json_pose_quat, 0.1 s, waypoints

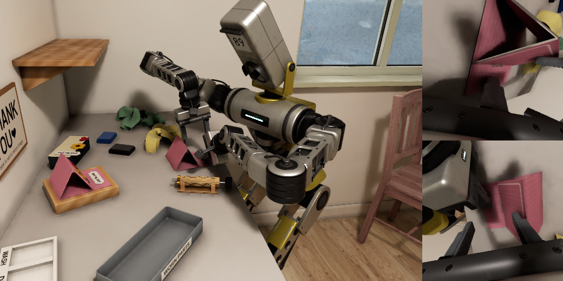R 220 -157 79, -17 7 -98, 93 -33 -19, 69. L 207 -130 16, -14 -74 -66, -16 -64 75, 0. Base. Camera 880 633 523, -62 -67 -40, -75 67 4
{"right": {"position": [0.220, -0.157, 0.079], "rotation": [0.078, -0.813, -0.575, 0.052], "gripper": 0.069}, "left": {"position": [0.207, -0.130, 0.016], "rotation": [0.410, 0.905, -0.104, -0.032], "gripper": 0.000}, "base": [0.000, 0.000, 0.000]}

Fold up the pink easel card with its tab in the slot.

{"right": {"position": [0.216, -0.156, 0.083], "rotation": [0.076, -0.814, -0.574, 0.053], "gripper": 0.070}, "left": {"position": [0.207, -0.131, 0.015], "rotation": [0.407, 0.907, -0.104, -0.033]}}
